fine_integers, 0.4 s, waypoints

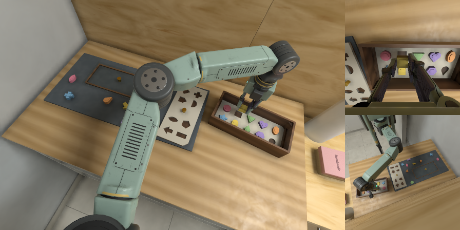R 785 -255 81, 0 0 -100, -15 -99 0, 27. Base. Camera 321 -78 660, 48 12 -87, 33 -94 5
78534,-25517,8082,31307,-2379,-6,2716,0,0,0

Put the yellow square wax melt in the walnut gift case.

78497,-25475,4884,31276,-2387,40,25,5,2,-1
